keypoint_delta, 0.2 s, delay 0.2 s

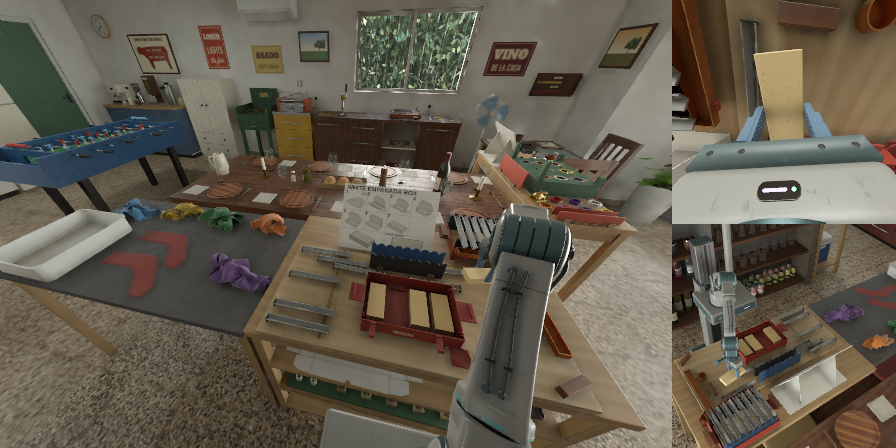R 530 615 547, 0 100 2, -3 2 -100, 55. Base. Camera 726, 0 59 81, 100 0 0

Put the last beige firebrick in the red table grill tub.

R412458473474501481524501517 B500500500
